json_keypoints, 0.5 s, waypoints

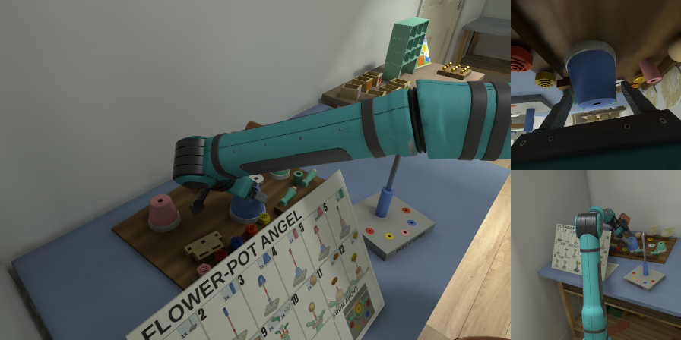R 775 192 77, 12 -66 -74, 98 18 0, 85. Base. Camera 309 607 586, 59 -56 -58, -68 -73 1
{"arm": {"points": [760.7, 271.4, 165.6, 723.8, 182.4, 76.8, 826.9, 201.5, 76.8]}, "base": [0.0, 0.0, 0.000]}

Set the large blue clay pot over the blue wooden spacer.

{"arm": {"points": [761.1, 271.3, 164.1, 732.6, 184.0, 75.5, 818.2, 199.6, 75.3]}}
